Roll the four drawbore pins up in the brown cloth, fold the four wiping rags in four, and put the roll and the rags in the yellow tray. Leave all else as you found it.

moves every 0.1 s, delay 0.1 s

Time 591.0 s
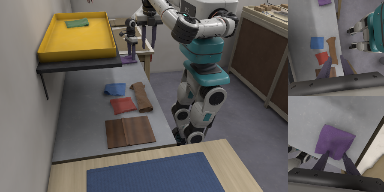C534 R477689658502600496451505587057e527579696 L506614530499600507598500521036e538568460

hold
hold
hold
R499501499499503499500
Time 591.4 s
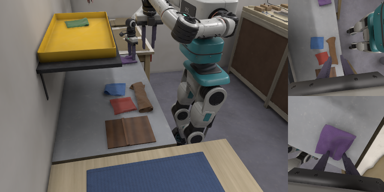C534 R478689657502600496451505587054e527579696 L506614530499600507598500521036e538568460

R498501499498505499500
R497501499497507499500
R497500499496509498500
R497500499495510498500
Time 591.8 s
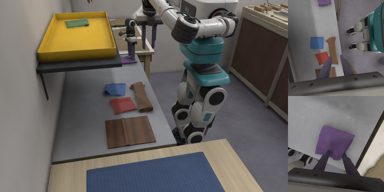C534 R477689657503600492459508591054e527580696 L506614530499600507598500521036e538568460

R498499499495510498500
R499497499496509499500
R499495499498508499500
R499489499500506500500
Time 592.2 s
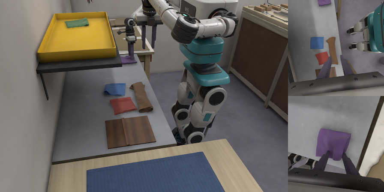C534 R476688656504599486472515595054e528580697 L506614530499600507598500521036e538568460

R499485499502505501500
R499488498503504501500
R499492496504502501500
R499495490505501501500
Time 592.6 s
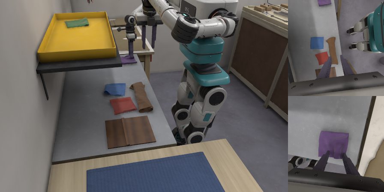C534 R476682656502599489479511597054e530579698 L506614530499600507598500521036e538568460

R498496483505500501497
R497497479505500501497
R497499478505500501500
R497501480505500501500
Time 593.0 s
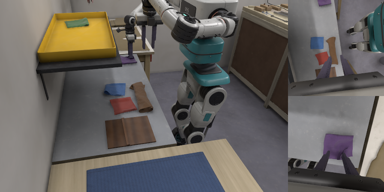C534 R475681648500600497479503598051e525578695 L506614530499600507598500521036e538568460

R497502482505500501500
R497504482505500501500
R497505482505500501500
R497504486504500501500
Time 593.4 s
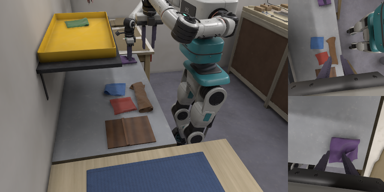C534 R474682640499600505479495598051e517578689 L506614530499600506598500521036e538568460

R497503491503500500500
R499502496501500500500
R500501498
hold
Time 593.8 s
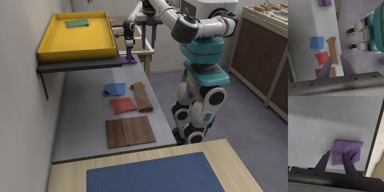C534 R473683637498600509479491597051e511578684 L506614530499600507598500521036e538568460

hold
R500498508498500500494
R499496517496500499486
R498495525494501499500
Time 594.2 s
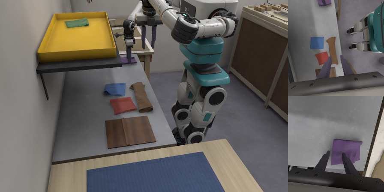C534 R473683639498600507479493598051e513578685 L506614530499600507598500521036e538568460

R498496529492501498478
R499498530492501498500
R499499529492501499486
R498501529493501499500
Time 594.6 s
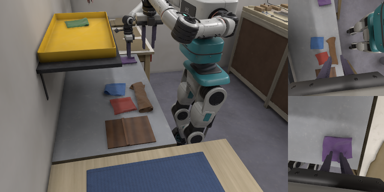C534 R472681651501600495481505598023e523579694 L506614530499600507598500521036e538568460

R498503529493501499494
R499505525493501499500
R499506519494501499500
R500507509496500499500e504508502 Le500499500
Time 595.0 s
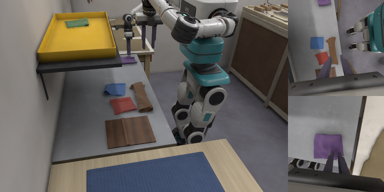C534 R471683663502599484482516597016e531580698 L506614530499600507598500521036e538568460

R500507503e505514501
R501508502e505516501
R500508501500501500500e504515500
R500507501e504512500
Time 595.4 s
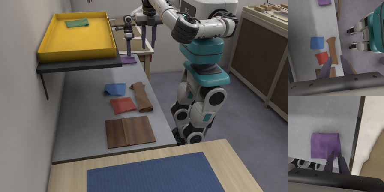C534 R471686664503598481482519597016e532585699 L506614530499600507598500521036e539568460

R500506500e503508500
R499504499e500507499
R499503499e502505500
R500502500500500500497e502505500
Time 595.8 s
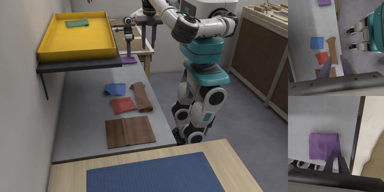C534 R471688664503598481483519597016e533589699 L506614530499600507598500521036e539567460

Re502505500
hold
hold
hold
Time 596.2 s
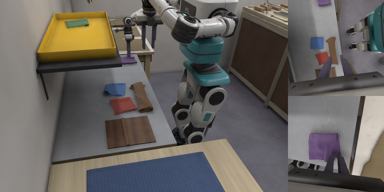C534 R471688664503598481483519597013e534591699 L506614530499600507598500521036e539568460

hold
R502501498500501500500
R503501497500502500500
R504501497500503500500
R504501497499504500500
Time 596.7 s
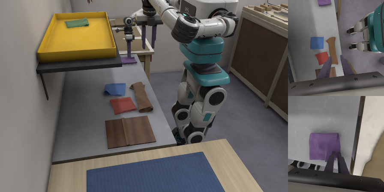C534 R472688664503598481484519597013e534591699 L506614530499600507598500521036e539568460

R505501496499504499500
R504501496500503499500
R504501496500503500500
R504501496499503500500
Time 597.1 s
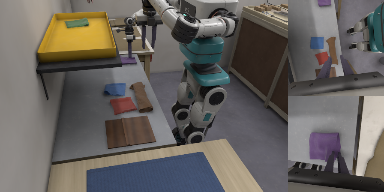C534 R474688662502598481490519598014e535590700 L506614530499600507598500521036e539568460

R504501497499503500500
R504501497499503500500
hold
R501501499
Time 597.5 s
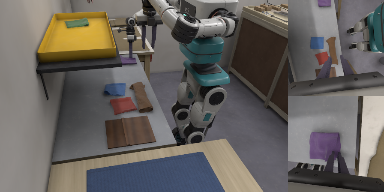C534 R475688661501598480494520598013e537589701 L506614530499600507598500521036e539568460

hold
hold
R500497499
R500493499501500500500
R499489500
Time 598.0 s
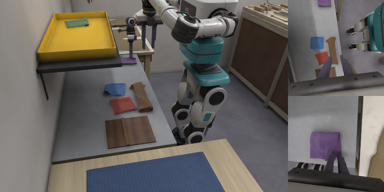C534 R476688661501598480495520598013e537589701 L506614530499600507598500521036e539568460

R499488500501500500505
R500489499502500500500
R499491495503500500513
R498492485505499500500
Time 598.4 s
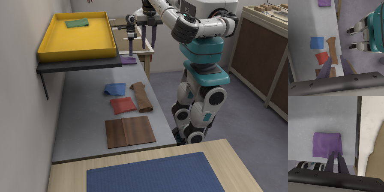C534 R476683660501599483495517598017e538587701 L506614530499600507598500521036e539568460

R497493474507499500507
R497496470508499500500
R497498470508499501507
R497500472508499501500
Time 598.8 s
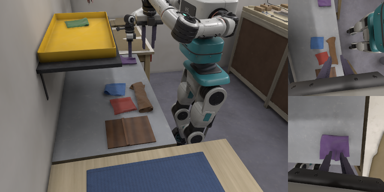C534 R475680651501600492493508599033e533591698 L506614530499600507598500521036e538568460

R497502474507499500507
R496505475507499500500
R496506477506499501503
R497506482505499501500
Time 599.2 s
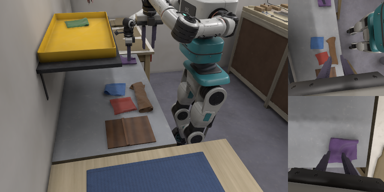C534 R473682638500600504492496600050e523597691 L506614530499600506598500521036e538567460

R498505489504500500500
R499503494
hold
hold
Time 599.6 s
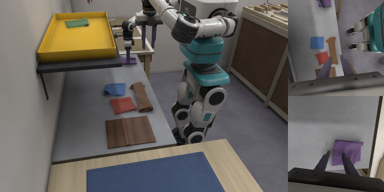C534 R472683634499600509492491599050e518601685 L506614530499600507598500521036e538567460

hold
R501505501499499500497
R502510502499499500496
R503510502
R502508501
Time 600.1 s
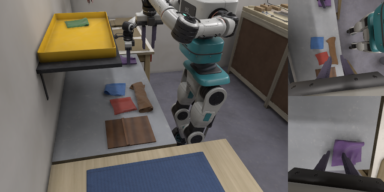C534 R472685634499600508491492599050e519601686 L506614530499600507598500521036e539568460

R501507500
R500506500
R500504500
R500503500
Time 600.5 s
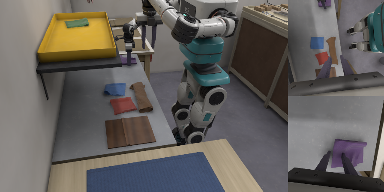C534 R473688634499600508491492599046e519602686 L506614530499600507598500521036e539568460

hold
hold
R500501501501500500497
R500501502501500500493
hold
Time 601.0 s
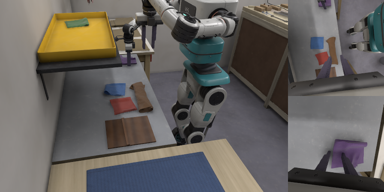C534 R473689634499600508491492599046e519603685 L506614530499600507598500521036e539568460

R500501503501500500490
R500501504
R500501503501500500495
R500501503502500500500
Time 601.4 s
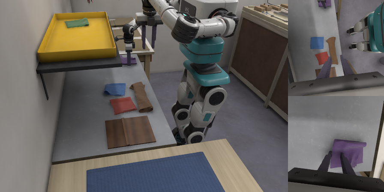C534 R473689635499600509490491599037e519603686 L506614530499600507598500521036e539568460

R500501503502500500497
hold
R499501503501500500495
R499501504502500500500
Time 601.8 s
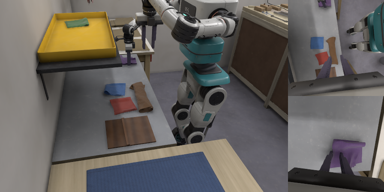C534 R473689635499599511490489599030e519603685 L506614530499600507598500521036e539568460

R499501503502500500497
R500501503502500501500
R500501503502500501496
R500501504502500500500
